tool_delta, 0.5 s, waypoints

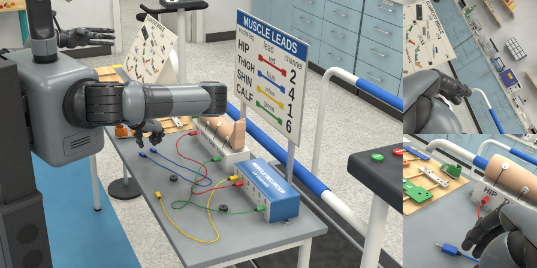R -184 875 1646, -13 96 25, 81 -4 58, 29, tips 17 24 123, 26 69 125, 6 70 124, -13 40 67. L -334 551 1833, 98 2 -19, -18 -21 -96, 96, tips 17 13 122, 29 -106 123, 6 -107 125, -18 -107 121. Base. Camera 941, 0 46 89, 100 0 0

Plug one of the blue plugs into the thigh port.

R505491527501492479500t500500500i500500500m500500500r500500500 L500500500500500500500 B500500500
